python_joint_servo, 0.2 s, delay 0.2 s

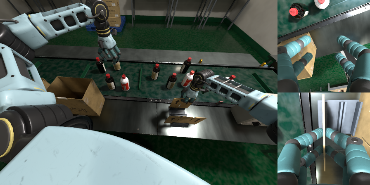R joints 82 24 -102 72 -93 72 27, 543 -122 922, 0 1 -100, -93 -37 -1, 0, tips 19 -6 130, 19 7 131, -19 8 129, -19 -6 130. L joints 122 68 -115 97 -78 94 -63, 469 368 1143, 0 0 -100, 0 -100 0, 44, tips 19 30 131, 19 -30 131, -19 -30 131, -19 30 131. Torso joints 793. Base. Head 25 56. Camera 119 31 1481, 51 24 -83, 42 -91 0
right.servo_j([1.423, 0.427, -1.786, 1.259, -1.618, 1.257, 0.471])
right.gripper.move(0.000)
right.move_thumb(0.019, -0.006, 0.130)
right.move_index(0.019, 0.007, 0.131)
right.move_middle(-0.019, 0.008, 0.129)
right.move_ring(-0.019, -0.006, 0.130)
left.servo_j([2.134, 1.188, -2.005, 1.697, -1.359, 1.638, -1.099])
left.gripper.move(0.044)
left.move_thumb(0.019, 0.030, 0.131)
left.move_index(0.019, -0.030, 0.131)
left.move_middle(-0.019, -0.030, 0.131)
left.move_ring(-0.019, 0.030, 0.131)
torso.move(0.793)
base.move(0.000, 0.000, 0.000)
head.move(0.435, 0.977)

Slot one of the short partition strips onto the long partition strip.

right.servo_j([1.581, 0.487, -1.708, 1.373, -1.535, 1.435, 0.496])
right.gripper.move(0.001)
right.move_thumb(0.019, 0.006, 0.123)
right.move_index(0.019, -0.019, 0.116)
right.move_middle(-0.019, -0.010, 0.120)
right.move_ring(-0.019, 0.016, 0.118)
left.move_thumb(0.019, 0.030, 0.130)
